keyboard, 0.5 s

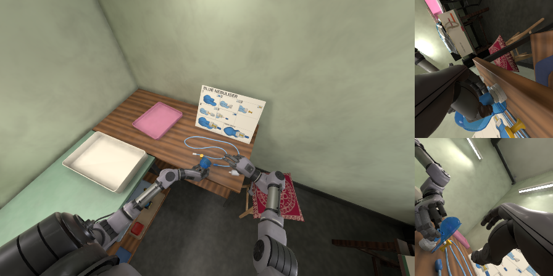R 115 698 319, -61 51 61, -51 -84 19, 60, tips 15 9 124, 24 85 125, 5 84 125, -11 40 66, -27 37 60. L -21 783 321, 56 30 77, -77 -17 62, 23, tips 15 -26 124, 22 -65 126, 5 -64 125, -12 -43 56, -28 -40 51. Base. Head 37 56. Camera 826, 0 83 56, 100 0 0

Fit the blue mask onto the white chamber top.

L> d20 r3 s13 i9 j13 x15 thumb 2 -7 -4 index 0 3 -1 middle 0 3 -1
